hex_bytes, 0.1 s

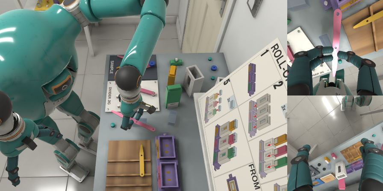R -283 613 244, 0 100 0, 49 0 87, 126, tips 0 -75 146, 12 74 147, -12 74 147. L -41 759 432, 2 100 0, -46 1 -89, 8, tips 0 13 130, 12 -12 131, -12 -12 131. Base. Camera 823, 0 81 58, 100 1 0

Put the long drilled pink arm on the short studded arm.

8008008008008008000008008008008008008008008008007B76FA8017FB7FA62BFFF800800800800800800800800800800800800
